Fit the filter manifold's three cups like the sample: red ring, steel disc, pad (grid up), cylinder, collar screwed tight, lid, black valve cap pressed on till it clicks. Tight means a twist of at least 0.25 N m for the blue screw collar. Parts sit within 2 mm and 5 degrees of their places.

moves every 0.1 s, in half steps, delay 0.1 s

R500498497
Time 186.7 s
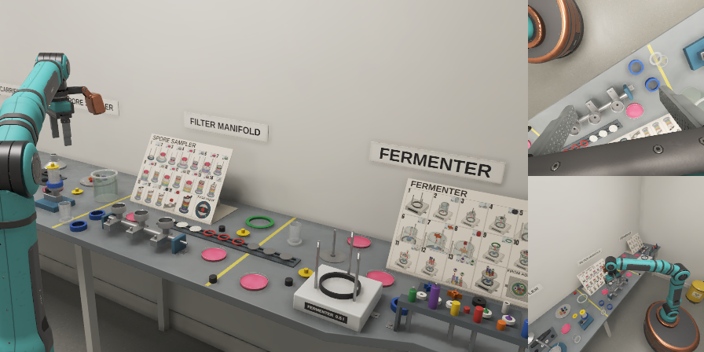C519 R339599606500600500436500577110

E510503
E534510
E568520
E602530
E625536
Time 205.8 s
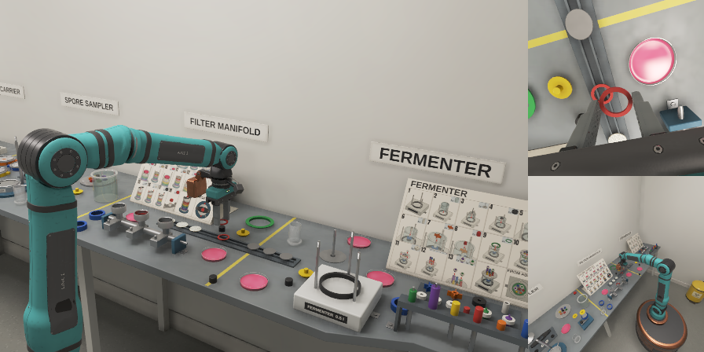C519 R468664600500600500447500415042

R340414487
R336430487501496502500
R339462486
R351498488
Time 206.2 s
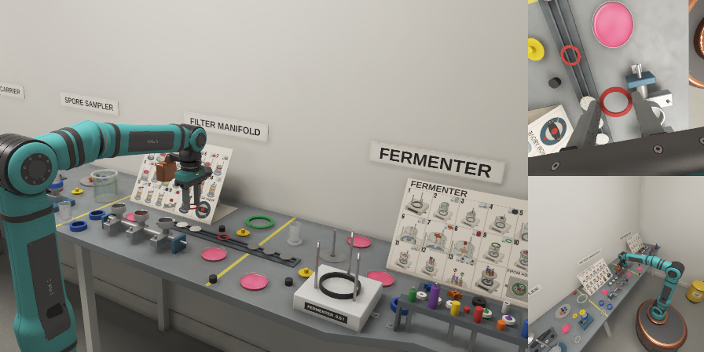C519 R441649598500600500449500414042

R386528490
R423544491499498503500
R460538495
hold
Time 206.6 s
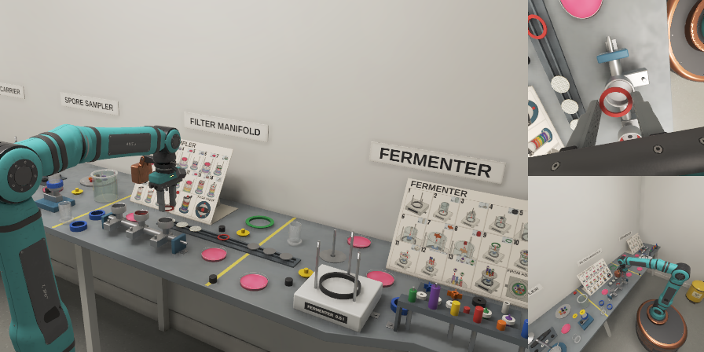C519 R423653597500600500450500413042

hold
hold
hold
R499506498
R499514498
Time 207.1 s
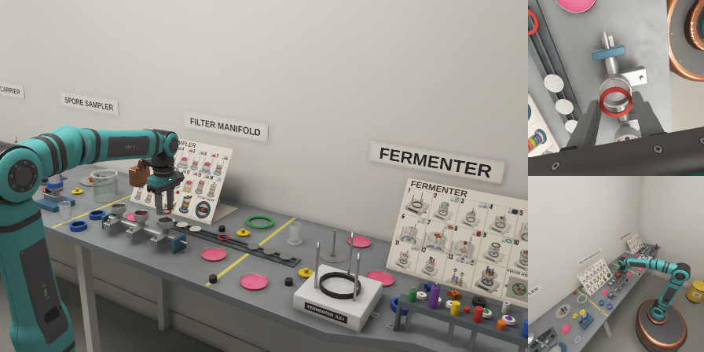C519 R422655597499600500450499413042

R499526498
R499530498
R499530498
R499524498
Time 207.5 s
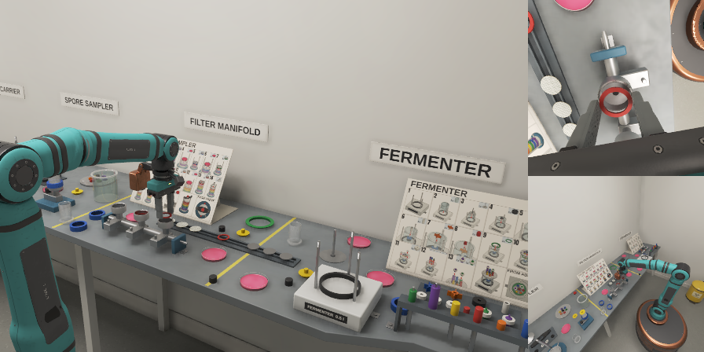C519 R422659597499600500450499413042

R499516498
R499506498502500499510
R499502498
R499498498
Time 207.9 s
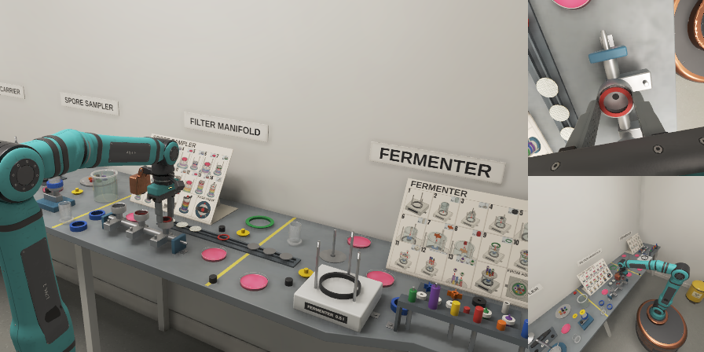C519 R422662597500600500450500413052

hold
R499494498
R503478498
R513458502
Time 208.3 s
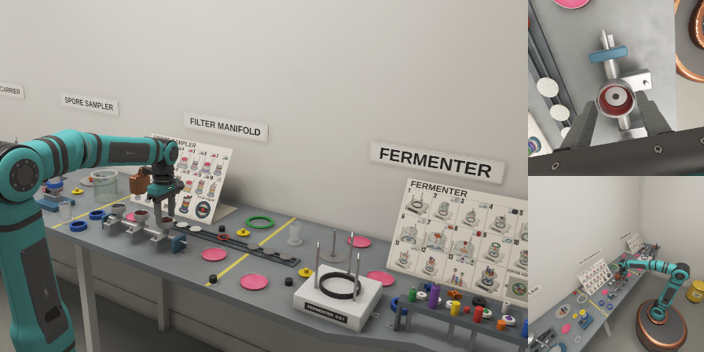C519 R422661597500600500450500413052

R547442510
R584442519
R626470528
R650504534
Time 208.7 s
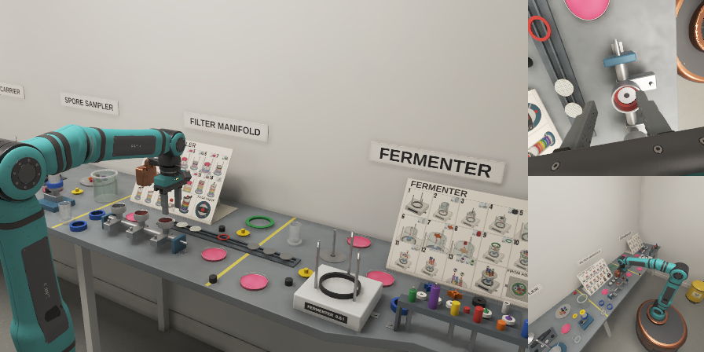C519 R430653599500600500451500413052

R660542536
R659570537
R645592533
R624606529
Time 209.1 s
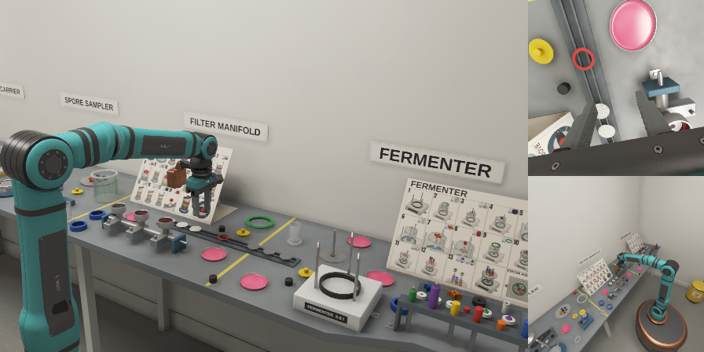C519 R454660605499600500450500413052

R590600518
R557584511
R528552505
R510526501
